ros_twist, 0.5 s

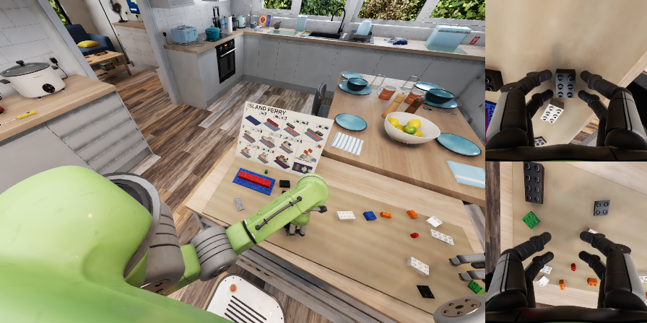R 476 -522 108, 0 0 -100, -38 93 0, 43, tips 18 -30 147, 18 29 147, -18 29 147, -18 -30 147. L 406 -22 36, 0 0 -100, -89 -45 -1, 43, tips 18 29 147, 18 -30 146, -18 -29 147, -18 29 147. Base. Camera 103 34 675, 59 31 -75, 46 -89 0

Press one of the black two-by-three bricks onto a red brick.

right_twist: {linear: {x: 0.000, y: 0.000, z: 0.000}, angular: {x: 0.00, y: 0.00, z: 0.00}}
right_gripper: {position: 0.043}
right_thumb: {thumb_x: 0.000, thumb_y: 0.000, thumb_z: 0.000}
right_index: {index_x: 0.000, index_y: 0.000, index_z: 0.000}
right_middle: {middle_x: 0.000, middle_y: 0.000, middle_z: 0.000}
right_ring: {ring_x: 0.000, ring_y: 0.000, ring_z: 0.000}
left_twist: {linear: {x: 0.001, y: 0.000, z: -0.007}, angular: {x: 0.00, y: 0.00, z: 0.00}}
left_gripper: {position: 0.011}
left_thumb: {thumb_x: 0.000, thumb_y: -0.044, thumb_z: -0.013}
left_index: {index_x: 0.000, index_y: 0.059, index_z: -0.019}
left_middle: {middle_x: 0.000, middle_y: 0.059, middle_z: -0.019}
left_ring: {ring_x: 0.000, ring_y: -0.058, ring_z: -0.021}
cmd_vel: {linear: {x: 0.000, y: 0.000}, angular: {z: 0.000}}
